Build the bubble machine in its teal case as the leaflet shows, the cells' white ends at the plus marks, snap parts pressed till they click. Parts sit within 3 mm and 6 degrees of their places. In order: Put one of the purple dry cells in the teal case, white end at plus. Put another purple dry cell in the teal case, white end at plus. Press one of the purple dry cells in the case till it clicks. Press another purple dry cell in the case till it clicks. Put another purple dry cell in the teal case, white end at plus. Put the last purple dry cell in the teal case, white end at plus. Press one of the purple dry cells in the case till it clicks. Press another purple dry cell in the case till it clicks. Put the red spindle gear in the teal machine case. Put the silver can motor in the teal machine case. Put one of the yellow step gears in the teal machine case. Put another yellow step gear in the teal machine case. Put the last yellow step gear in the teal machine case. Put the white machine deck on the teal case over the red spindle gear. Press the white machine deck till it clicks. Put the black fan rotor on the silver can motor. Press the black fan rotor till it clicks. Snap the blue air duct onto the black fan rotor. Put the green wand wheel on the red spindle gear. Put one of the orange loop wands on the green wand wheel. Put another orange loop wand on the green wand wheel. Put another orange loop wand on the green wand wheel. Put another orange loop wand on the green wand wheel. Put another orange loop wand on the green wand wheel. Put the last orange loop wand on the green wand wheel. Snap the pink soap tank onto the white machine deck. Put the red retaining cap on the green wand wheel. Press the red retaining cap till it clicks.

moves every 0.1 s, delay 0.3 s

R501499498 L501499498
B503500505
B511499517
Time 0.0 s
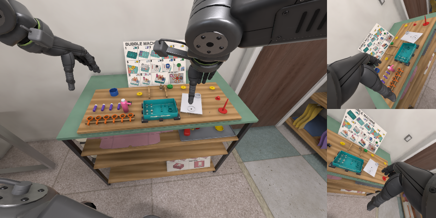C545 R521555326500600500530500596081t513490603i518589604m503590605r489590602l476588586e575494260 L443550333500600500471500404080t513510603i518411604m503410605r489410602l476412586e382527262 E518544

B521497532
B531497547
B539497560
R501501503 B544497568
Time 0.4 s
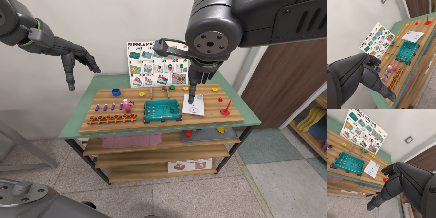C545 R521554326500600500530500596081t513490603i518589604m503590605r489590602l476588586e576494261 L444550333500600500471500404080t513510603i518411604m503410605r489410602l476412586e382527264 E518544

B546496571
B545497571
R500499497 B542497566
B537497557
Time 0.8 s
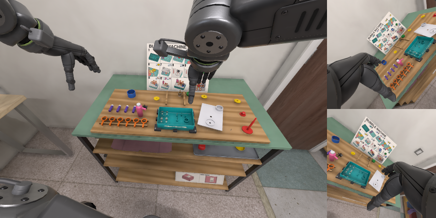C545 R520555326500600500530500596081t513490603i518589604m503590605r489590602l476588586e574494256 L443550333500600500471500404080t513510603i518411604m503410605r489410602l476412586e382527263 E518544

B529497544
B518498528
B508499512
hold
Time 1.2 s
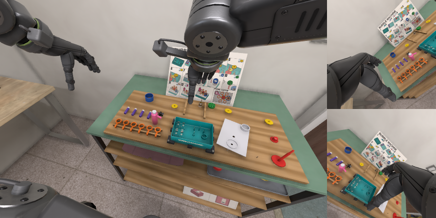C545 R520555325500600500530500596081t513490603i518589604m503590605r489590602l476588586e575494259 L443550332500600500471500404080t513510603i518411604m503410605r489410602l476412586e382527261 E518544

hold
hold
hold
hold
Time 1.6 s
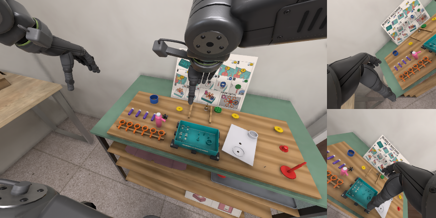C545 R521554325500600500530500596081t513490603i518589604m503590605r489590602l476588586e575494260 L443550332500600500471500404080t513510603i518411604m503410605r489410602l476412586e382527262 E518544

hold
hold
hold
hold
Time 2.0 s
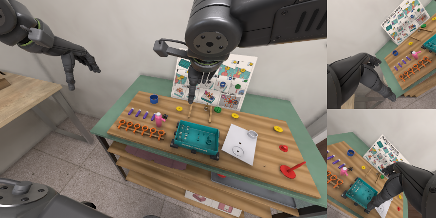C545 R521555326500600500530500596081t513490603i518589604m503590605r489590602l476588586e575494260 L443550332500600500471500404080t513510603i518411604m503410605r489410602l476412586e382527262 E518544

hold
E498501
E482510
E457525
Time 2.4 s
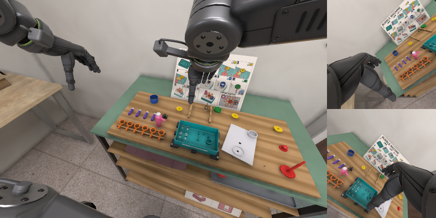C545 R521555326500600500530500596081t513490603i518589604m503590605r489590602l476588586e575494260 L444550332500600500471500404080t513510603i518411604m503410605r489410602l476412586e382527262 E518544

E435537
E431539
E450529
hold
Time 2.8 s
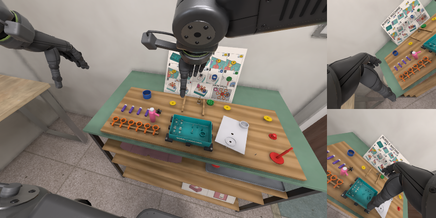C549 R508553328500600500516500599081t513490603i518589604m503590605r489590602l476588586e570493270 L430549324500600500484500401080t513510603i518411604m503410605r489410602l476412586e379526247 E510549

hold
hold
hold
hold
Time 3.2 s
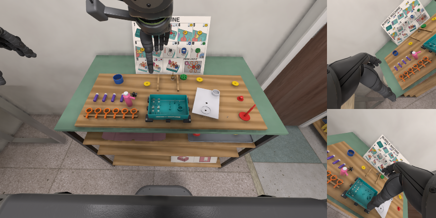C555 R491552329500600500499500600081t513490603i518589604m503590605r489590602l476588586e563491283 L416547312500600500501500400080t513510603i518411604m503410605r489410602l476412586e378524227 E500554

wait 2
Li499500500m500504500r500501500
Li498500500m500524497r500515501l500505502
Li496500500m501545480r500540492l503528506
Li496500500m501544466r502552467l506550491
Lm501526463r502537454l506547467
Ll502526462
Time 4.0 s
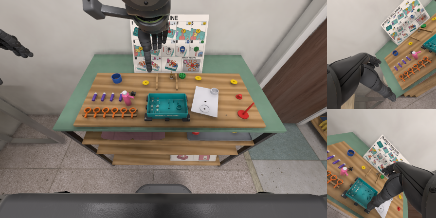C555 R491552329500600500499500600081t513490603i518589604m503590605r489590602l476588586e563491283 L415547312500600500501500400079t513510603i516411604m503427604r489420603l477416588e378524226 E500554

Ll501504474
Lm500501497l501499492
Lr500500498
L500500499500501499500m500500499l500500498
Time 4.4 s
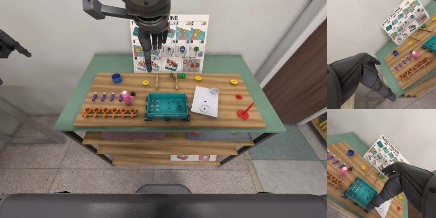C555 R491552329500600500499500600081t513490603i518589604m503590605r489590602l476588586e563491283 L415547312500600500501500400060t513511603i513412604m505463564r491466558l482469556e378524226 E500554

L496502501499502498500
L489505505499505495500l500500499
L483511509498509492500
L480518515497514489500
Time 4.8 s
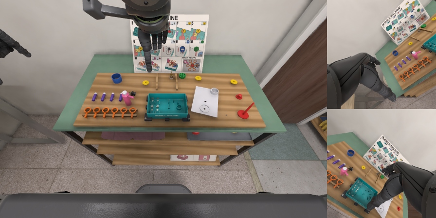C555 R491552329500600500499500600081t513490603i518589604m503590605r489590602l476588586e563491283 L415547312501600500501500400060t513511603i513412604m505463563r491466555l482468551e378525227 E500554

L480527521497520487500e487545524
L485536528498526485500e488553535
L495544536499532485500
Re500500500 L509550544501537487500e499553560
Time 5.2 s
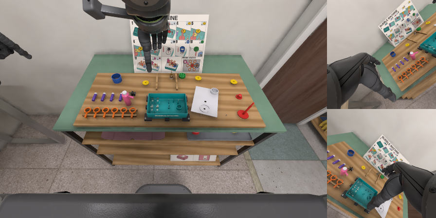C555 R491552329500600500499500600081t513490603i518589604m503590605r489590602l476588586e563491283 L410551316510599496489498401060t513511603i513412604m505463562r491466555l482468551e374536231 E500554

L524553550503542490500e507545570
L539551553507545493500e516533578
L550546553509547497500e524519579
L556539551512546501500e531504579
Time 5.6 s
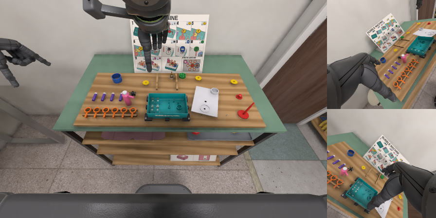C555 R491552329500600500499500600081t513490603i518589604m503590605r489590602l476588586e563491283 L409566327525596488454501411060t513511603i513412604m505463562r491466555l482468551e373554248 E500554

L556529547513544505500e537493575
L551521541514540508500e539483566
Re498499502 L543513535515536510500e539477555
L533506529514530511500e536474543
